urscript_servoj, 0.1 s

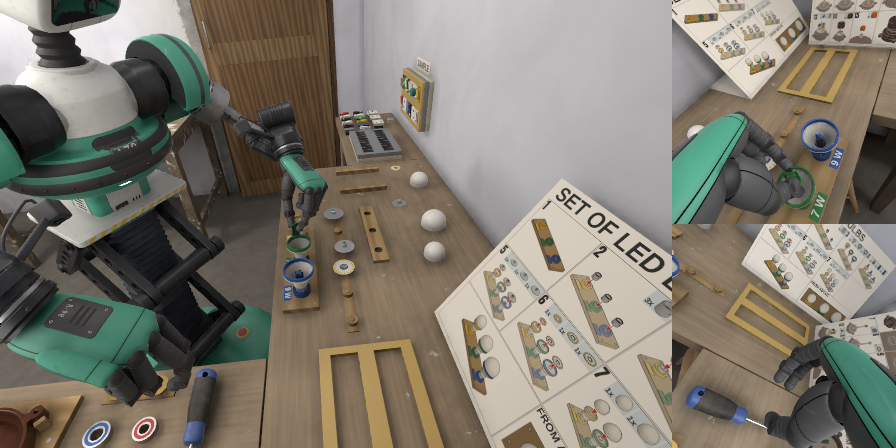R joints 32 43 -1 115 57 -92 -3, 506 -276 955, 1 0 -100, 89 45 1, 32, tips 15 23 124, 24 71 125, 6 70 125, -10 40 66, -22 39 59. L joints 31 38 -26 128 44 -81 46, 461 79 916, -6 -37 -93, -99 17 0, 1, tips 15 -35 124, 16 -58 125, 7 -45 63, -10 -42 56, -22 -42 51. Torso joints 224. Base. Camera 797 -351 1297, -40 71 -58, 89 46 -6
servoj([0.5522, 0.7465, -0.0210, 2.0135, 0.9905, -1.5990, -0.0459]) # right
rq_move(170) # right
set_thumb([0.015, 0.023, 0.124]) # right
set_index([0.024, 0.071, 0.125]) # right
set_middle([0.006, 0.070, 0.125]) # right
set_ring([-0.010, 0.040, 0.066]) # right
set_little([-0.022, 0.039, 0.059]) # right
servoj([0.5496, 0.6581, -0.4556, 2.2382, 0.7607, -1.4074, 0.8052]) # left
rq_move(251) # left
set_thumb([0.015, -0.035, 0.124]) # left
set_index([0.016, -0.058, 0.125]) # left
set_middle([0.007, -0.045, 0.063]) # left
set_ring([-0.010, -0.042, 0.056]) # left
set_little([-0.022, -0.042, 0.051]) # left
set_torso([0.224])
set_base([0.000, 0.000, 0.0000])

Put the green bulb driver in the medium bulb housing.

set_middle([0.006, 0.070, 0.126]) # right
set_little([-0.021, 0.039, 0.059]) # right
servoj([0.5426, 0.6585, -0.4580, 2.2351, 0.7558, -1.3992, 0.8036]) # left
rq_move(255) # left
set_thumb([0.016, -0.042, 0.121]) # left
set_index([0.017, -0.051, 0.123]) # left
set_little([-0.021, -0.042, 0.051]) # left
